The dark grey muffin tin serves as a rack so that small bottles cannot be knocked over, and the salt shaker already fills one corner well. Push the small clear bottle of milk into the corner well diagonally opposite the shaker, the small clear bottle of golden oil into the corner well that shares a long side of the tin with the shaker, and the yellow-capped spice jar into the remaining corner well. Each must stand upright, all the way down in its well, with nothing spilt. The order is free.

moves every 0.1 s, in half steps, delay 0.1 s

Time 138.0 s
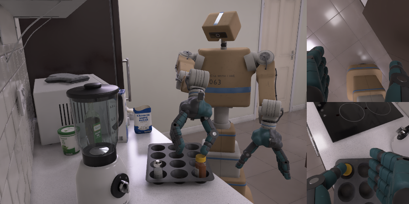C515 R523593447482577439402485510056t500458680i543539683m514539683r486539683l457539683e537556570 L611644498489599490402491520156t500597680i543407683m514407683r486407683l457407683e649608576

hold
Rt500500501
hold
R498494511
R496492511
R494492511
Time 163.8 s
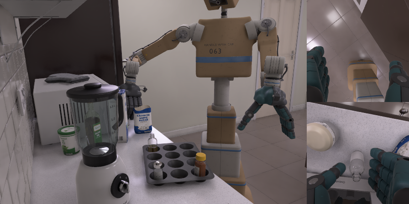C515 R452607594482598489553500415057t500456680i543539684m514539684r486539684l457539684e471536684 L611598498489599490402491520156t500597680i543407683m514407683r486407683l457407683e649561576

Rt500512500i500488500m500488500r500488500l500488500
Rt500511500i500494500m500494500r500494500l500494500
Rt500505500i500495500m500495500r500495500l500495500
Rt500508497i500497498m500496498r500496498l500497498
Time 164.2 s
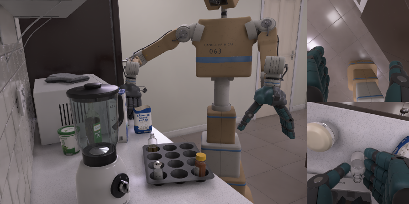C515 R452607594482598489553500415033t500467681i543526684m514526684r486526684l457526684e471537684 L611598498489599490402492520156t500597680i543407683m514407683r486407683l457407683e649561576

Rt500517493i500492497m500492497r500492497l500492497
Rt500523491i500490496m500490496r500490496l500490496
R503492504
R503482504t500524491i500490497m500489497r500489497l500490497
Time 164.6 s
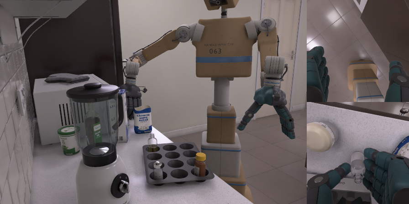C515 R452607594482598489553500415030t500469680i543525683m514525683r486525683l457525683e471537684 L611598498489599490402492520156t500597680i543407683m514407683r486407683l457407683e649561576

R502468502t500525490i500489496m500488496r500488496l500489496
R504450501t500526490i500488496l500488496
R506438499500496500500
R511424494500490500500m500487496r500487496
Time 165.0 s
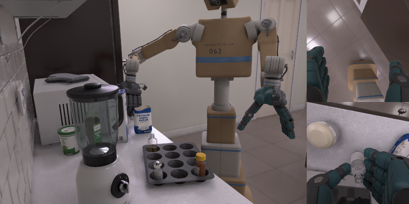C515 R452602594482598489553500415029t500470679i543525683m514525683r486525683l457525683e468531684 L611598498489599490402492520156t500597680i543407683m514407683r486407683l457407683e649561576

R518412488500486500500t500526490
R527406481500478500500
R534408473500470500500
R538418466500466500500
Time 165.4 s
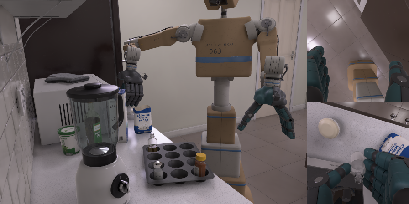C515 R456584590483598487562500421029t500470679i543525683m514525683r486525683l457525683e462512682 L611598498489599490402492520156t500597680i543407683m514407683r486407683l457407683e650561576

R539426460500464500500
R540440454500464500500
R541452447500464500500
R545464436500462500500
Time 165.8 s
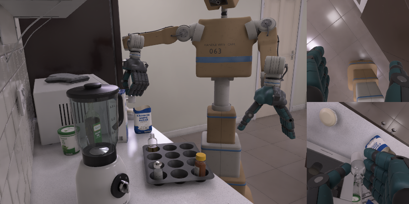C515 R464569581487598483580500440029t500470679i543525683m514525683r486525683l457525683e460509674 L611598498489599490402492520156t500597680i543407683m514407683r486407683l457407683e649561576

R545476426500464500500
R547492416500466500500
R546504410500470500500
R546514412498476502500
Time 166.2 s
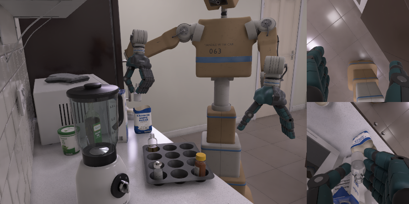C515 R473565565493598481593500464029t500470679i543525683m514525683r486525683l457525683e466532653 L611598498489599490402492520156t500597680i543407683m514407683r486407683l457407683e649561576

R547520416498480502500 L503496504
R544524420498484500500
R544528422498488500500
R546532422498492500500
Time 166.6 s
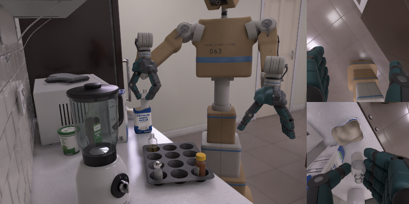C515 R483570546497598480598499481029t500470679i543525683m514525683r486525683l457525683e482548630 L611598498489599490402492520156t500597680i543407683m514407683r486407683l457407683e649561577

R552534421498494502500
R556536422
R559536426
R562536429498502500500
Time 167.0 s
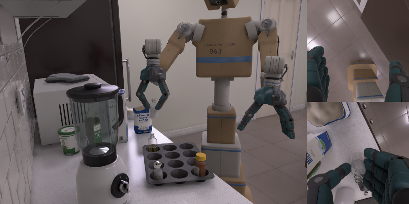C515 R494578529497598480599500486029t500470679i543525683m514525683r486525683l457525683e500554614 L611598498489599490402492520156t500597680i543407683m514407683r486407683l457407683e649561577

R565536433496504501500
R569536434496506501500
R572536439498508500500
R570532448498508500500
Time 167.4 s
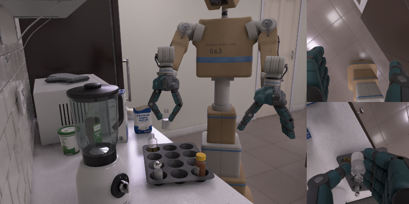C515 R508587513497598480599500485029t500470679i543525683m514525683r486525683l457525683e516555602 L611598498489599490402492520156t500597680i543407683m514407683r486407683l457407683e649561577

R565530455496508501500
R552524466496508501500
R542522474
R529516482498504500500
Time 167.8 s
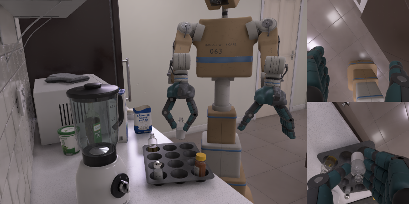C515 R522594503496598480598500480029t500470679i543525683m514525683r486525683l457525683e529553596 L611598498489599490402491520156t500597680i543407683m514407683r486407683l457407683e649561577

R519514492
R508506499498502498500
hold
R499496504
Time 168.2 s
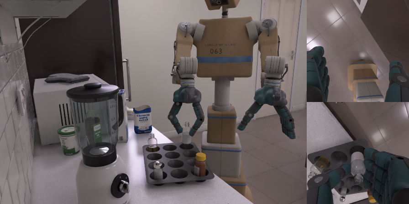C515 R527597500495598480598500478029t500470679i543525683m514525683r486525683l457525683e533553594 L611598498489599490402491520156t500597680i543407683m514407683r486407683l457407683e649561577

hold
hold
hold
hold
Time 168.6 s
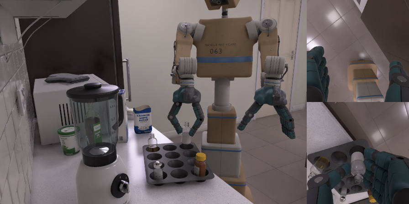C515 R527597500496598480598500478029t500470679i543525683m514525683r486525683l457525683e533553594 L611598498489599490402491520156t500597680i543407683m514407683r486407683l457407683e649561577

R499496504
hold
hold
hold
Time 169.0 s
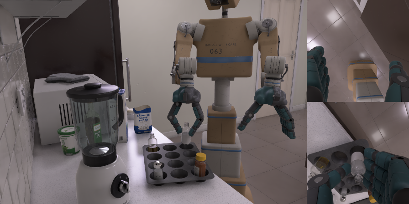C515 R526597500496598480598500478029t500470679i543525683m514525683r486525683l457525683e533553594 L611598498489599490402491520156t500597680i543407683m514407683r486407683l457407683e649561577

R501498504
R501502504498500498500
R501506506497500496500
R501508506
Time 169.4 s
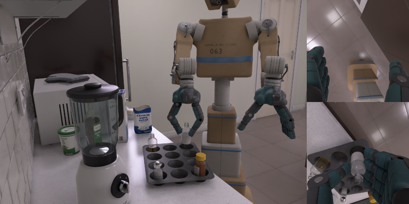C515 R526598500496598479598499478029t500470679i543525683m514525683r486525683l457525683e532554595 L611598498489599490402491520156t500597680i543407683m514407683r486407683l457407683e649561577

R501506504499500496500
R501506504
R501506504498500498500
R503508504
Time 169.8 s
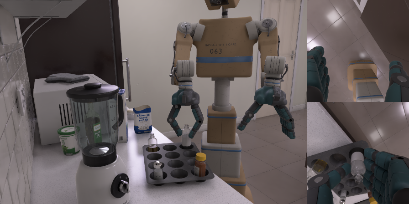C515 R526600500499598479597496478029t500470679i543525683m514525683r486525683l457525683e532554596 L611598498489599490402491520156t500597680i543407683m514407683r486407683l457407683e649561577

R503506504
R501506504
R501506504
R501506504
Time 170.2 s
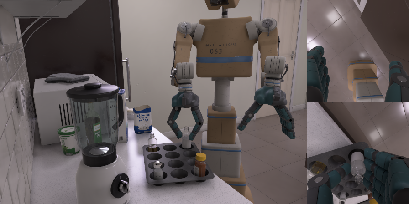C515 R526603500499597478597496478029t500470679i543525683m514525683r486525683l457525683e532556597 L611598498489599490402491520156t500597680i543407683m514407683r486407683l457407683e649561577

R501506504
R502506502
R502506502t500525491m500486495r500487495
R503506504
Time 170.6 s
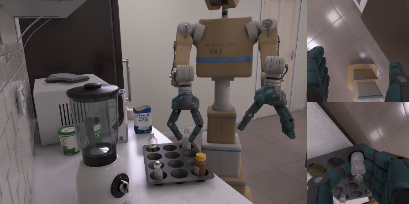C515 R526605500499597478597496478029t500470679i543525683m514525683r486525683l457525683e532556597 L611598498489599490402491520156t500597680i543407683m514407683r486407683l457407683e649561577

R501508506
R501512508
R501514508
R501514508
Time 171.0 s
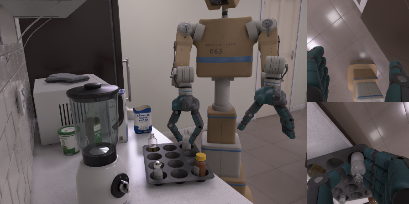C515 R526607500499597477597496478029t500470679i543525683m514525683r486525683l457525683e532557598 L611598498489599490402491520156t500597680i543407683m514407683r486407683l457407683e649561577

R501514508
R502516510
R502520512
R500526512
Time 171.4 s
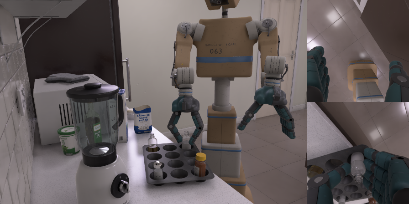C515 R526608500499597476597496478029t500470679i543525683m514525683r486525683l457525683e533557598 L611598498489599490402491520156t500597680i543407683m514407683r486407683l457407683e649561577

R501530514t500527489m500488496r500488496
R501534516
R501538516
R501542518
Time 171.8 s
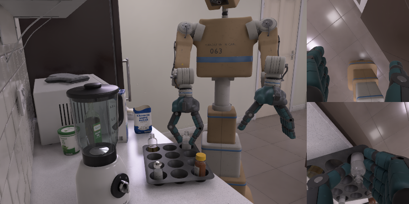C515 R526608500499597476597496478029t500470679i543525683m514525683r486525683l457525683e533557598 L611598498489599490402491520156t500597680i543407683m514407683r486407683l457407683e649561576

R501544518
R501546518
R502548520
R498498502500500500500
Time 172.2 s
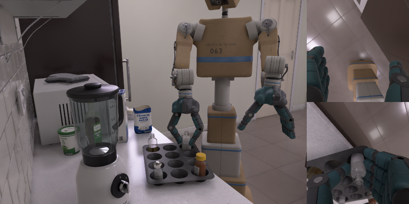C515 R527609500499597475597495478029t500470678i543525683m514525683r486525683l457524683e533557598 L611598498489599490402491520156t500597680i543407683m514407683r486407683l457407683e649561576

hold
hold
hold
hold
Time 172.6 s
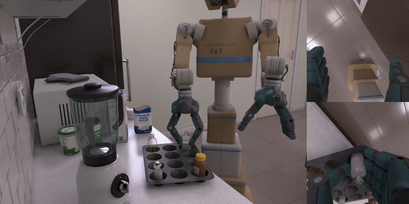C515 R526609500499597476597495478029t500470678i543525683m514525683r486525683l457525683e532557598 L611598497489599490402491520156t500597680i543407683m514407683r486407683l457407683e649561576

hold
R501496504 L501498504
R501496504500500500500
hold
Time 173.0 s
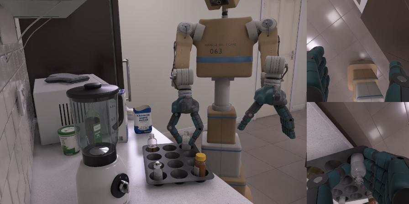C515 R526609500499597475597495478029t500470678i543525683m514525683r486525683l457525683e532558599 L611598498489599490402491520156t500597680i543407683m514407683r486407683l457407683e649561577

hold
hold
Rt500513496i500494498m500494498r500494498l500494498
Rt500500499i500499500m500499500r500499500l500499500
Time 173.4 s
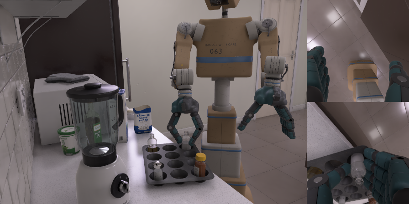C515 R526609500499597475597495478029t500470678i543525683m514525683r486525683l457525683e532558599 L611598498489599490402491520156t500597680i543407683m514407683r486407683l457407683e649561577

Rt500499500i500501500m500501500r500501500l500501500
Rt500499500i500502500m500502500r500502500l500502500
Rt500499500i500502500m500502500r500502500l500502500
Rt500498500i500503500m500503500r500503500l500503500
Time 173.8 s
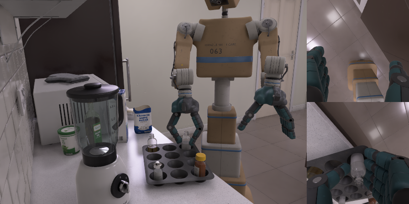C515 R526609500499597475597495478033t500468679i543527683m514527683r486527683l457527683e532558599 L611598498489599490402491520156t500597680i543407683m514407683r486407683l457407683e649561577

Rt500494501i500507500m500508500r500508500l500507500
Rt500492501r500509500
Rt500494501r500506500
Rt500498501i500502500m500502500r500502500l500502500
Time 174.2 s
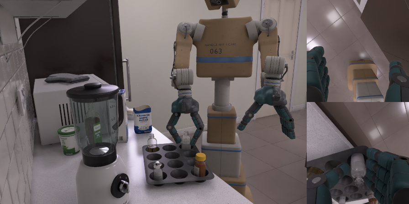C515 R526609500499597475597495478043t500464679i543533683m514533683r486533683l457533683e532558599 L611598498489599490402491520156t500597680i543407683m514407683r486407683l457407683e649561577

R503488504t500495501i500506500m500506500r500506500l500506500
R503476504t500492501i500509500m500509500r500509500l500509500
R503458506
R501436508t500494500
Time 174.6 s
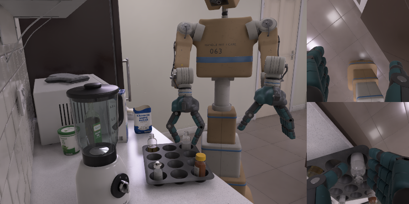C515 R526607500499597475597495478054t500459680i543539683m514539683r486539683l457539683e532558599 L611598498489599490402491520156t500597680i543407683m514407683r486407683l457407683e649561577

R501420514498500502500
R501408526498498502500
R500410533498498502500
R498420531
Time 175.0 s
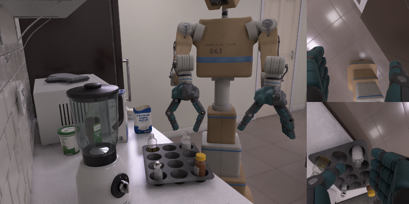C515 R527591503498596474598496479063t500454680i543543683m514543683r486543683l457543683e531557598 L611598498489599490402491520156t500597680i543407683m514407683r486407683l457407683e649561577

R497440525500500498500
R497456519
R498472511
R501486506
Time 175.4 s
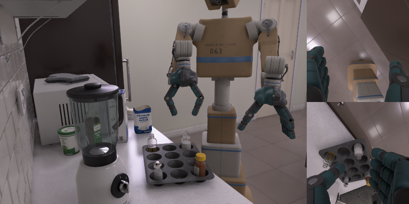C515 R526578508499596472598495480064t500453680i543543683m514543683r486543683l457543683e527555598 L611598498489599490402491520156t500597680i543407683m514407683r486407683l457407683e649561577

hold
hold
hold
hold
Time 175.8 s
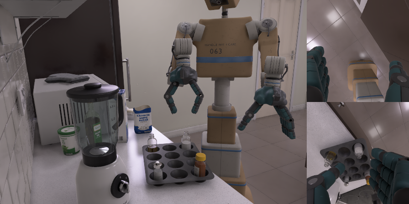C515 R526577508499596473598495479064t500453680i543543683m514543683r486543683l457543683e527555598 L611598498489599490402491520156t500597680i543407683m514407683r486407683l457407683e649561577

hold
hold
hold
hold
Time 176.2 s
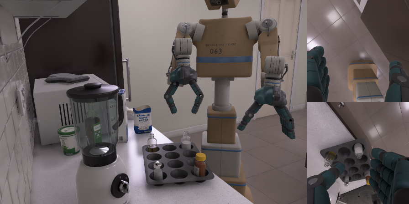C515 R526577508499596473598495479064t500453680i543543683m514543683r486543683l457543683e527555597 L611598498489599490402491520156t500597680i543407683m514407683r486407683l457407683e649561577

hold
hold
hold
hold
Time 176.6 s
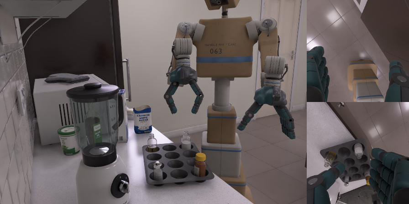C515 R526577508499596473598495479064t500453680i543543683m514543683r486543683l457543683e527555597 L611598498489599490402491520156t500597680i543407683m514407683r486407683l457407683e649561577

done
